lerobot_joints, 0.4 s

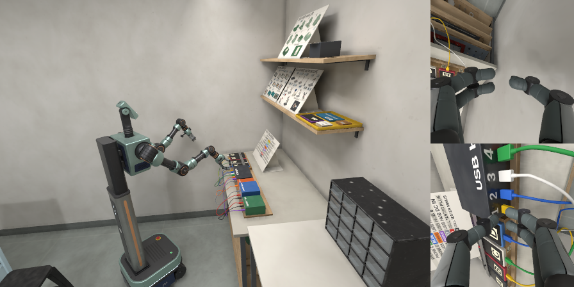R joints 42 -6 61 -33 -72 -137, 746 -286 904, 52 -42 -74, -58 47 -67, 10, tips 0 -14 145, 12 13 146, -12 13 146. L joints 54 -7 76 -6 -101 -98, 722 182 1064, 49 -1 -87, 16 98 8, 19, tips 0 18 130, 12 -17 131, -12 -18 131. Torso joints 700. Base. Camera -473 -1564 1800, 60 71 -35, 74 -67 -8
{"right_j1.pos": 42.4, "right_j2.pos": -5.9, "right_j3.pos": 61.1, "right_j4.pos": -32.6, "right_j5.pos": -71.6, "right_j6.pos": -136.8, "right_grip.pos": 8, "right_thumb_x.pos": 0.0, "right_thumb_y.pos": -14.0, "right_thumb_z.pos": 145.2, "right_index_x.pos": 11.5, "right_index_y.pos": 12.7, "right_index_z.pos": 146.2, "right_middle_x.pos": -11.5, "right_middle_y.pos": 12.6, "right_middle_z.pos": 146.3, "left_j1.pos": 54.1, "left_j2.pos": -7.1, "left_j3.pos": 76.4, "left_j4.pos": -5.9, "left_j5.pos": -101.3, "left_j6.pos": -98.4, "left_grip.pos": 15, "left_thumb_x.pos": 0.0, "left_thumb_y.pos": 18.3, "left_thumb_z.pos": 129.7, "left_index_x.pos": 11.5, "left_index_y.pos": -17.4, "left_index_z.pos": 130.6, "left_middle_x.pos": -11.5, "left_middle_y.pos": -17.7, "left_middle_z.pos": 130.7, "t1.pos": 700.5, "forward.pos": 0.0, "left.pos": 0.0, "turn_left.pos": 0.0}

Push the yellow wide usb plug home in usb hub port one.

{"right_j1.pos": 42.3, "right_j2.pos": -5.7, "right_j3.pos": 59.3, "right_j4.pos": -32.8, "right_j5.pos": -69.9, "right_j6.pos": -135.8, "right_grip.pos": 8, "right_thumb_x.pos": 0.0, "right_thumb_y.pos": -14.3, "right_thumb_z.pos": 145.3, "right_index_x.pos": 11.5, "right_index_y.pos": 12.6, "right_index_z.pos": 146.3, "right_middle_x.pos": -11.5, "right_middle_y.pos": 13.0, "right_middle_z.pos": 146.5, "left_j1.pos": 54.2, "left_j2.pos": -7.1, "left_j3.pos": 76.4, "left_j4.pos": -5.9, "left_j5.pos": -101.3, "left_j6.pos": -98.4, "left_grip.pos": 15, "left_thumb_x.pos": 0.0, "left_thumb_y.pos": 19.1, "left_thumb_z.pos": 130.4, "left_index_x.pos": 11.5, "left_index_y.pos": -17.3, "left_index_z.pos": 130.7, "left_middle_x.pos": -11.5, "left_middle_y.pos": -17.7, "left_middle_z.pos": 130.8, "t1.pos": 700.5, "forward.pos": 0.1, "left.pos": 0.1, "turn_left.pos": 0.0}
